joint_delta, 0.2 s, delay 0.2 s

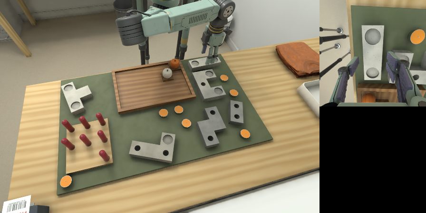R joints 25 108 -67 139 -61 90 9, 406 221 78, 0 0 -100, 95 32 0, 66. Torso joints 618. Base. Camera 1104 -6 701, -53 0 -85, -4 100 3

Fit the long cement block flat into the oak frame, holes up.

R499500495502496498501500
